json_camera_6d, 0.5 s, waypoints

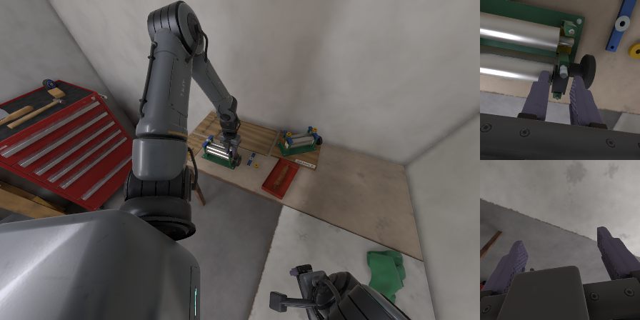R 154 335 387, 0 61 79, 15 78 -61, 94. L -47 -42 855, 0 61 79, 91 33 -25, 29. Base. Head 82 52. Camera 754, 0 -61 -79
{"right": {"position": [0.154, 0.335, 0.387], "rotation": [0.989, -0.115, 0.089, 0.145, 0.782, -0.606], "gripper": 0.094}, "left": {"position": [-0.047, -0.042, 0.855], "rotation": [0.416, -0.719, 0.557, 0.909, 0.329, -0.254], "gripper": 0.029}, "base": [0.000, 0.000, 0.000], "head": [1.426, 0.912]}

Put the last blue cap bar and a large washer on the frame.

{"right": {"position": [0.154, 0.335, 0.387], "rotation": [0.989, -0.115, 0.089, 0.145, 0.782, -0.606], "gripper": 0.094}, "left": {"position": [-0.039, -0.065, 0.826], "rotation": [0.416, -0.719, 0.557, 0.909, 0.329, -0.255], "gripper": 0.029}, "base": [0.000, 0.000, 0.000], "head": [1.424, 0.912]}
